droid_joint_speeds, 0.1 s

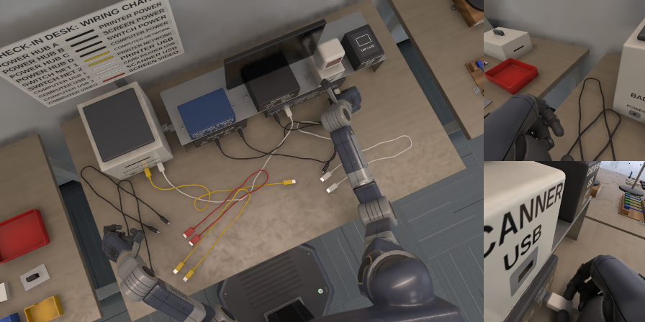R joints 47 37 -48 69 -12 -71 96, 587 -465 773, 41 0 -91, 6 -100 3, 4, tips 18 34 107, 18 61 108, 7 45 63, -10 43 56, -22 42 51. L joints 2 6 23 121 2 -81 36, 457 331 874, 38 -29 -88, -61 -79 0, 13, tips 17 -27 107, 17 -67 108, 7 -43 74, -10 -40 66, -22 -39 59. Torso joints 538. Base. Camera 302 36 1996, 17 -8 -98, -42 -91 0

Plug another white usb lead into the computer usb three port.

[0.00, 0.00, 0.00, 0.00, 0.00, 0.00, 0.00, 1.00, 0.000, 0.000, 0.000, 0.000, 0.000, 0.000, 0.000, 0.000, 0.000, 0.000, 0.000, 0.000, 0.000, 0.000, 0.000, 0.00, 0.00, 0.00, 0.00, 0.00, 0.00, 0.00, 0.86, 0.000, 0.000, 0.000, 0.000, 0.000, 0.000, 0.000, 0.000, 0.000, 0.000, 0.000, 0.000, 0.000, 0.000, 0.000, 0.000, 0.000, 0.000, 0.00]
